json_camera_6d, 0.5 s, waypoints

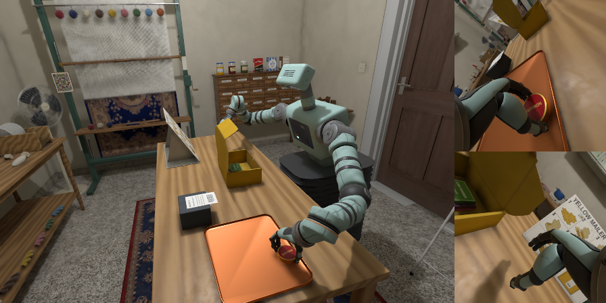R -11 -103 1376, 6 92 38, -89 22 -40, 67, tips 12 0 104, 18 79 105, 4 80 105. L 177 301 683, 5 91 41, 67 27 -69, 51, tips 13 -5 104, 18 -70 105, 3 -69 105. Base. Camera 576, -6 -92 -39
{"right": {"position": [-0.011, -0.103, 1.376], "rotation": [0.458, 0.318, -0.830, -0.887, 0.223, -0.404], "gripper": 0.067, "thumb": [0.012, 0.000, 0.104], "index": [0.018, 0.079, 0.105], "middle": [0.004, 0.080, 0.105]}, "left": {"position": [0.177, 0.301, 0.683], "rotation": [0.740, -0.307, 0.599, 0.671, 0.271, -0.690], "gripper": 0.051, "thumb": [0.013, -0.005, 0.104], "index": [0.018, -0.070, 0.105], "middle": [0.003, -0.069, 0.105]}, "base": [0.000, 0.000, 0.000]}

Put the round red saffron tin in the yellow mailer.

{"right": {"position": [-0.011, -0.103, 1.376], "rotation": [0.458, 0.317, -0.830, -0.887, 0.223, -0.404], "gripper": 0.068, "thumb": [0.012, -0.001, 0.104], "index": [0.018, 0.079, 0.105], "middle": [0.004, 0.080, 0.105]}, "left": {"position": [0.183, 0.210, 0.683], "rotation": [0.636, -0.340, 0.693, 0.770, 0.220, -0.599], "gripper": 0.037, "thumb": [0.013, -0.021, 0.103], "index": [0.017, -0.060, 0.104], "middle": [0.004, -0.065, 0.104]}, "base": [0.000, 0.000, 0.000]}
